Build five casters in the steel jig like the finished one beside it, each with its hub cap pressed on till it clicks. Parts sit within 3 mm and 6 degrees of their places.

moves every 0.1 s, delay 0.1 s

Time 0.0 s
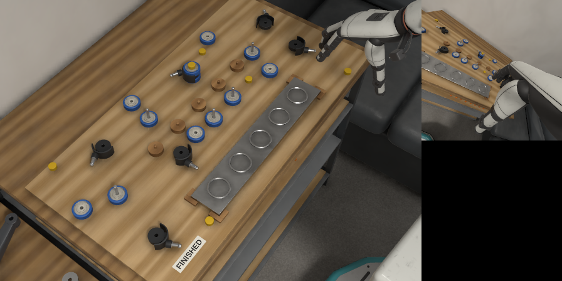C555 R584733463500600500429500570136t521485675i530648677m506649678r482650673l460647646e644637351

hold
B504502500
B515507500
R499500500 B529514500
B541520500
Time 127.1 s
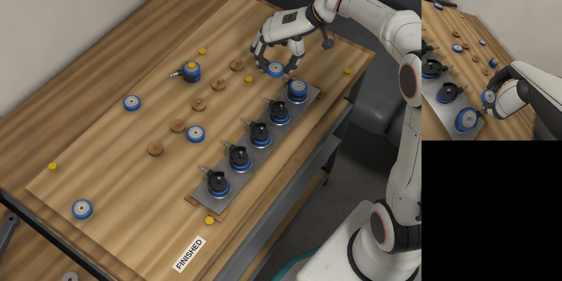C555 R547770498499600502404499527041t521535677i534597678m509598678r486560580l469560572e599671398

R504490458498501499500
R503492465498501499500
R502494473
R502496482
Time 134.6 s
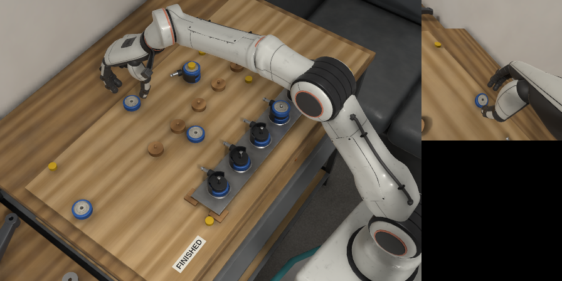C555 R445778490500600501407500537060t521526677i534607678m509607678r486557593l469556584e555695417

hold
R501500500
R501503499
R502509499
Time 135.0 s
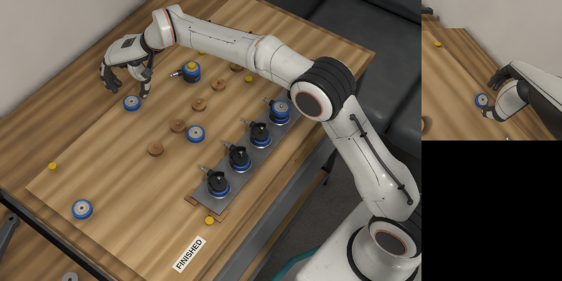C555 R445778491500600501407500537060t521526677i534607678m509607678r486557593l469556584e555695417

R502516498
R502521499t500504500i500497500m500496500
R501519499t500506500i500495500m500494500
R501515500t500506500i500495500m500494500
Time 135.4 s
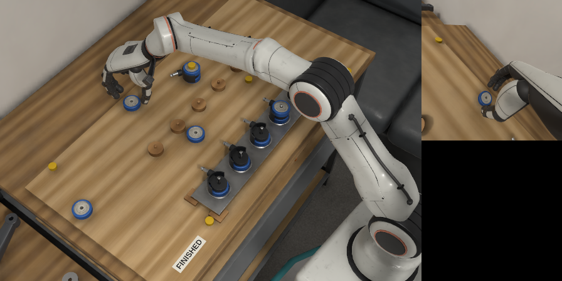C555 R445786490500600500407500537056t522528677i534605678m509605678r486557593l469556584e554696418

R501509500t500505500i500495500m500494500
R501505500t500505500i500495500m500494500
R501501500t500505500i500495500m500498500
Rt500500499i500495500m500500499
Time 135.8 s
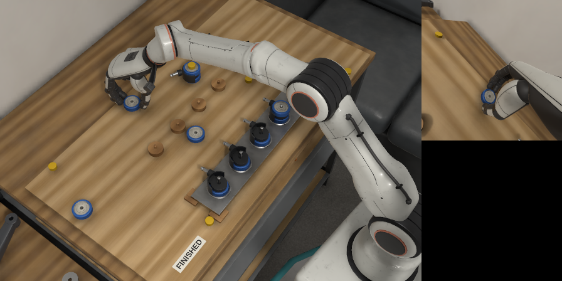C555 R445790490500600501407500537044t522533677i534598678m509598679r486557593l469556584e554697418

Rt500504499i499499500m500497499
Rt500510498i499497499m500493498r500500498l501500498
Rt501517497i499495499m500492498r500500496l501501496
Rt501517496i499494498m499492497r500500496
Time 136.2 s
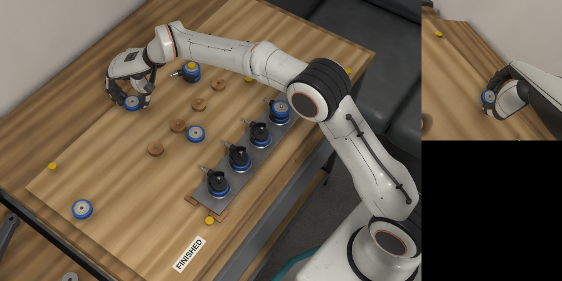C555 R445790490500600501407500537042t521534677i534597678m509598678r486557591l470556582e554697418

Rm499492498r500500496l501501496
Rt501516497r500500496l501501497
R501498499i499493499r500501496l501501497
R502493499r500501496l500501497
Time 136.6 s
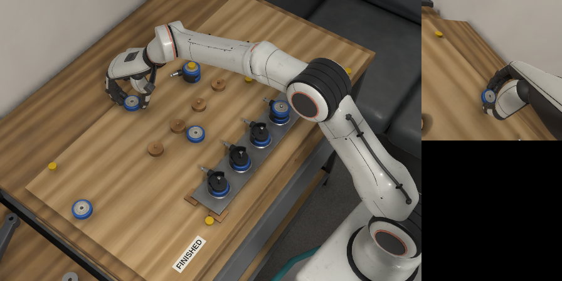C555 R445790490500600501407500537041t522535676i533597678m508598678r486557587l470557578e554697418

R506486498
R514477496m500491497r500501496l500501497
R524472493
R539476488499499500500r499501497l500501497
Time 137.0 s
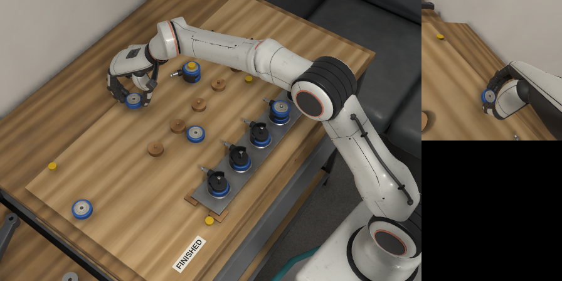C555 R451782488500600501407499537041t522535677i533597678m509598678r486559582l469559574e559690415

R553484483499498500500
R560488482499498499500r499502498
R560489482499498499500
R560490481499498499500
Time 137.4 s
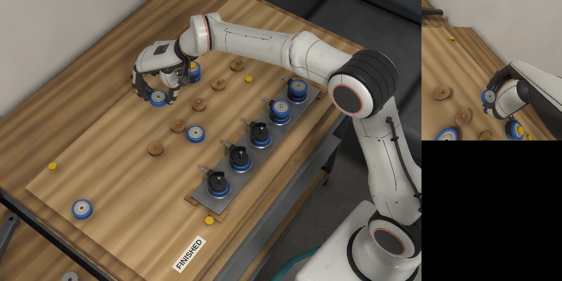C555 R475776481499600501406498535041t522535677i533597678m509598678r485560579l469559572e577677403

R560491481499498498500
R560491482499498498500
R561490481499498498500
R560490481499498498500
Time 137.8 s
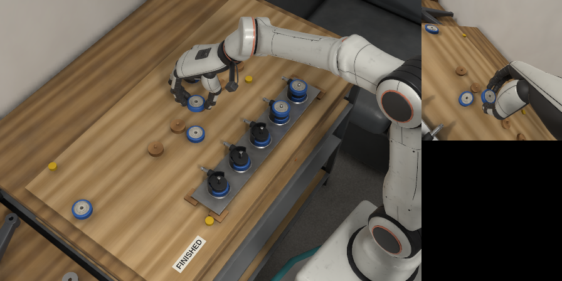C555 R498772474498600501406498533041t522535677i533597678m509598678r485560579l469559572e593670389

R559490481498498498500
R555491483498498498500
R548492486499498498500
R539494488
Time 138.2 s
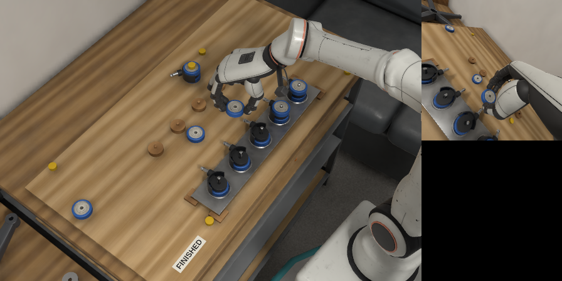C555 R525768465498600501405498530041t522535677i533597678m509598678r485560579l469559572e605668374

R531495490
R521497494498499498500
R512498497
R505500499
